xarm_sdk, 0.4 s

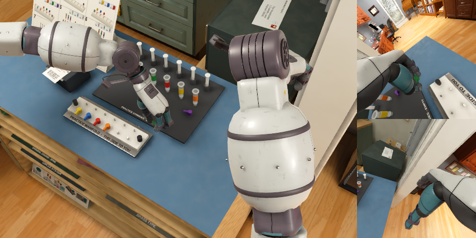R 792 -155 492, 0 0 -100, 100 0 0, 119, tips 21 -14 152, 30 130 154, 6 130 155. L 699 196 92, -1 0 -100, -17 98 0, 21, tips 21 -36 153, 33 -77 155, 9 -79 154. Base. Camera 285 -440 1189, 36 44 -82, 76 -65 -2
right.set_servo_cartesian([792.0, -154.9, 491.9, 179.9, 0.1, 90.0])
right.set_gripper_position(850)
right.move_thumb(21.3, -13.6, 151.9)
right.move_index(30.0, 129.6, 153.6)
right.move_middle(5.7, 130.3, 154.5)
left.set_servo_cartesian([698.9, 195.6, 92.2, -179.9, -0.6, -170.0])
left.set_gripper_position(151)
left.move_thumb(21.5, -36.3, 153.3)
left.move_index(33.5, -76.6, 154.9)
left.move_middle(8.7, -79.2, 154.1)
base.move(0.0, 0.0, 0.0)

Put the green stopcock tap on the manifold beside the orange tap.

right.set_servo_cartesian([791.9, -154.9, 492.0, 179.8, 0.1, 90.0])
right.move_thumb(21.2, -13.5, 151.9)
right.move_middle(5.7, 130.2, 154.5)
left.set_servo_cartesian([677.1, 210.9, 94.8, -179.8, -0.2, -151.4])
left.set_gripper_position(47)
left.move_thumb(22.4, -45.9, 150.9)
left.move_index(32.5, -71.8, 153.2)
left.move_middle(8.7, -75.3, 152.6)
base.move(-0.1, 0.0, 0.0)
